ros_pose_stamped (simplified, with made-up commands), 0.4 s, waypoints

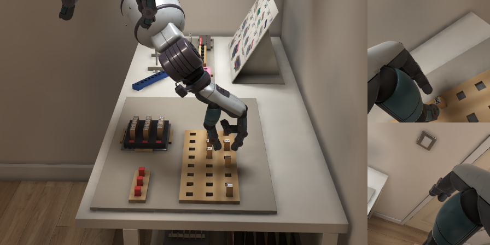R 670 -183 522, 0 0 -100, 100 0 0, 119, tips 21 -14 152, 30 130 154, 6 130 155. L 833 186 86, -1 2 -100, -98 -20 0, 10, tips 21 -37 153, 24 -80 155, 8 -53 92. Camera 983 -1036 768, -19 87 -45, 98 21 -1
right_pose: {position: {x: 0.6703, y: -0.1833, z: 0.5215}, orientation: {x: -0.707, y: -0.707, z: 0.000, w: 0.000}}
right_gripper: {position: 0.1190}
right_thumb: {thumb_x: 0.0213, thumb_y: -0.0136, thumb_z: 0.1519}
right_index: {index_x: 0.0300, index_y: 0.1296, index_z: 0.1536}
right_middle: {middle_x: 0.0057, middle_y: 0.1303, middle_z: 0.1545}
left_pose: {position: {x: 0.8333, y: 0.1861, z: 0.0865}, orientation: {x: -0.776, y: 0.631, z: 0.008, w: 0.004}}
left_gripper: {position: 0.0095}
left_thumb: {thumb_x: 0.0214, thumb_y: -0.0366, thumb_z: 0.1530}
left_index: {index_x: 0.0236, index_y: -0.0796, index_z: 0.1547}
left_middle: {middle_x: 0.0083, middle_y: -0.0534, middle_z: 0.0920}

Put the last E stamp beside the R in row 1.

right_pose: {position: {x: 0.6684, y: -0.1827, z: 0.5222}, orientation: {x: -0.707, y: -0.707, z: 0.000, w: -0.001}}
right_index: {index_x: 0.0300, index_y: 0.1295, index_z: 0.1536}
right_middle: {middle_x: 0.0057, middle_y: 0.1302, middle_z: 0.1545}
left_pose: {position: {x: 0.8376, y: 0.1849, z: 0.0765}, orientation: {x: -0.776, y: 0.631, z: 0.003, w: 0.007}}
left_thumb: {thumb_x: 0.0212, thumb_y: -0.0367, thumb_z: 0.1530}
left_index: {index_x: 0.0235, index_y: -0.0799, index_z: 0.1546}
left_middle: {middle_x: 0.0091, middle_y: -0.0527, middle_z: 0.0913}
